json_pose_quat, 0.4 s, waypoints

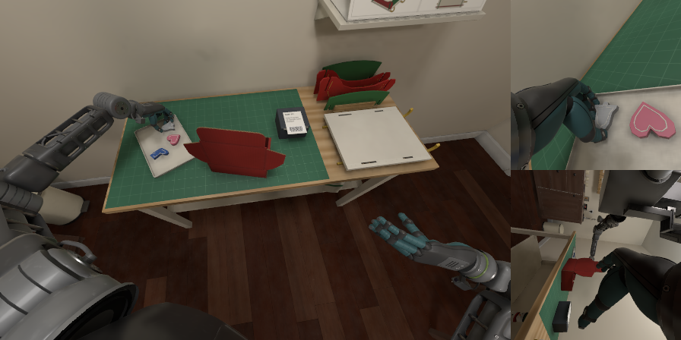R 441 -246 159, 58 72 -37, -66 69 31, 96, tips 15 -12 123, 21 106 124, 4 106 125, -13 107 122. L 493 625 20, 1 1 -100, -100 -8 -1, 38, tips 15 -14 124, 24 -81 125, 7 -54 125, -10 -41 63. Base. Camera 215 29 611, 39 20 -90, 46 -89 0
{"right": {"position": [0.441, -0.246, 0.159], "rotation": [0.458, -0.227, 0.797, 0.322], "gripper": 0.096, "thumb": [0.015, -0.012, 0.123], "index": [0.021, 0.106, 0.124], "middle": [0.004, 0.106, 0.125], "ring": [-0.013, 0.107, 0.122]}, "left": {"position": [0.493, 0.625, 0.020], "rotation": [0.006, -0.734, 0.679, 0.000], "gripper": 0.038, "thumb": [0.015, -0.014, 0.124], "index": [0.024, -0.081, 0.125], "middle": [0.007, -0.054, 0.125], "ring": [-0.010, -0.041, 0.063]}, "base": [0.000, 0.000, 0.000]}

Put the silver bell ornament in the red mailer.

{"right": {"rotation": [0.457, -0.229, 0.797, 0.321]}, "left": {"position": [0.493, 0.625, 0.027], "gripper": 0.024, "thumb": [0.015, -0.022, 0.124], "index": [0.023, -0.076, 0.125], "middle": [0.006, -0.052, 0.124], "ring": [-0.010, -0.042, 0.058]}}
